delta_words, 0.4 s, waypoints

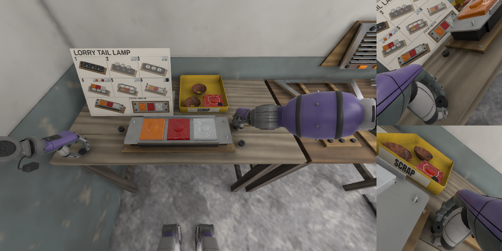R 227 512 364, 0 100 0, 3 0 100, 19, tips 15 29 124, 24 63 125, 6 63 125, -10 40 59. L -440 512 237, 0 100 0, -37 0 -93, 18, tips 15 -29 124, 24 -63 125, 7 -62 125, -10 -41 57. Base. Head 0 54. Camera 514, 0 81 58, 100 0 0

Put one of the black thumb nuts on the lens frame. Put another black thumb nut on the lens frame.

R up 50 tipaway 0 close 15t502518495i498490497m500493498r500501498 L up 50 tipaway 0 close 15t502479493i498511496m499509496r499499499 B500500500 E500499
